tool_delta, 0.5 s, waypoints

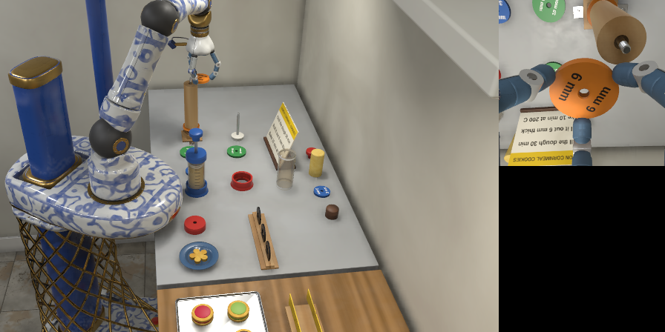R -124 900 1748, 0 100 0, 39 0 92, 55, tips 0 -33 147, 32 19 146, -32 19 147. Base. Camera 1165, 3 59 81, 100 -4 0

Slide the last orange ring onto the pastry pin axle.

R512507500500500501485t500505499i495496498m506496498 B500500500
